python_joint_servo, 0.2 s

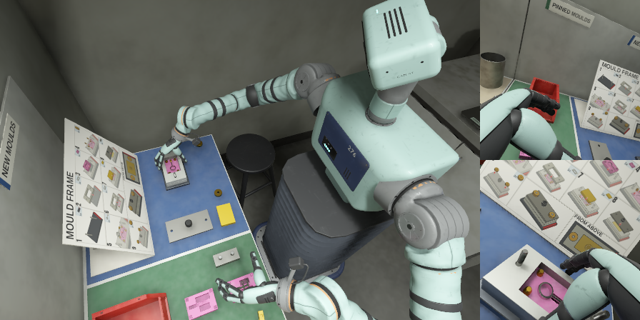R joints 21 46 -12 97 66 -70 43, 525 -318 843, 1 23 -97, 100 1 1, 81, tips 12 -10 103, 18 89 104, 3 90 105. L joints 13 54 -9 136 64 -62 113, 438 165 1029, 21 -87 -44, -94 -30 15, 81, tips 13 10 103, 18 -89 104, 3 -89 105. Torso joints 266. Base. Camera 512 307 1682, -23 -54 -81, -94 34 4
right.servo_j([0.360, 0.806, -0.209, 1.686, 1.160, -1.227, 0.748])
right.gripper.move(0.081)
right.move_thumb(0.012, -0.010, 0.103)
right.move_index(0.018, 0.089, 0.104)
right.move_middle(0.003, 0.090, 0.105)
left.servo_j([0.231, 0.939, -0.156, 2.369, 1.119, -1.073, 1.970])
left.gripper.move(0.081)
left.move_thumb(0.013, 0.010, 0.103)
left.move_index(0.018, -0.089, 0.104)
left.move_middle(0.003, -0.089, 0.105)
torso.move(0.266)
base.move(0.000, 0.000, 0.000)

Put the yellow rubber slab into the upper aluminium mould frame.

right.servo_j([0.367, 0.827, -0.201, 1.710, 1.184, -1.256, 0.774])
right.gripper.move(0.080)
right.move_thumb(0.012, -0.011, 0.103)
right.move_index(0.018, 0.090, 0.104)
right.move_middle(0.003, 0.089, 0.105)
